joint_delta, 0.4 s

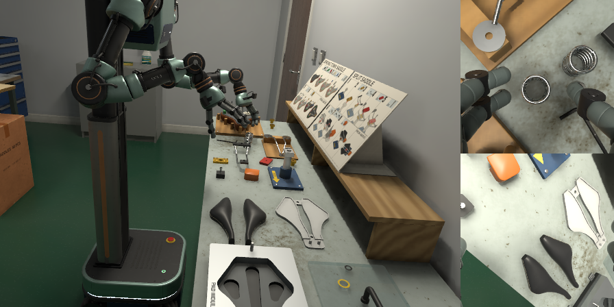R joints -28 26 143 7 -81 53, 380 -301 208, 55 -11 -83, 68 -51 52, 126, tips 0 -75 146, 12 74 147, -12 74 147. L joints 0 1 101 22 -79 45, 500 162 89, 35 -35 -87, -70 -71 0, 50, tips 0 36 146, 12 -31 147, -12 -32 147. Torso joints 858. Base. Camera 334 -1387 557, 5 93 -38, 100 -2 9

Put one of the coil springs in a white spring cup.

R501500500500500500500i500500500m500500500 L499500490500511494499t500498500i500499500m500499500
